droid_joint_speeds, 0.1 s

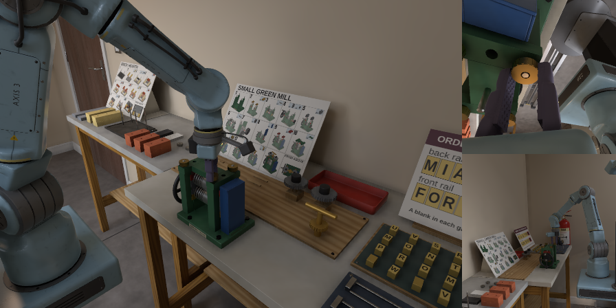R joints 68 17 43 120 -30 57 -154, 391 -207 1032, 0 0 -100, -84 -54 0, 25. Torso joints 518. Base. Camera 0 -670 1369, 64 64 -42, 71 -71 -1

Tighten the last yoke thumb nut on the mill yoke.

[-0.38, -0.10, -0.42, 0.04, 0.23, -0.05, 1.86, 0.79, 0.000, 0.000, 0.000, 0.00]
